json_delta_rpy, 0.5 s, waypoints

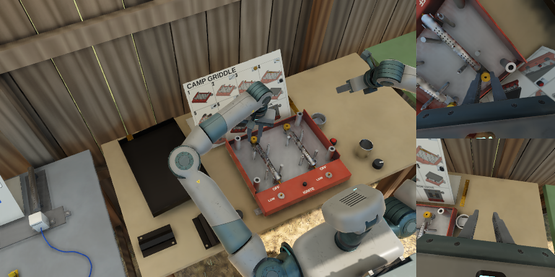R 564 -342 191, 57 0 -82, 0 -100 0, 39. L 561 43 76, 1 1 -100, 56 83 1, 24. Base. Camera -149 462 1239, 55 -18 -82, -37 -93 -5

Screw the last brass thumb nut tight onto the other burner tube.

{"right": {"position": {"x": 0.6, "y": -0.3, "z": -0.5}, "rotation": {"roll": -0.1, "pitch": 0.0, "yaw": 0.0}}, "left": {"position": {"x": 0.1, "y": 0.1, "z": 0.1}, "rotation": {"roll": 0.1, "pitch": 0.1, "yaw": -0.1}, "grip": 0.31}, "base": {"forward": 0.2, "left": 0.0, "turn_left": 0.0}}
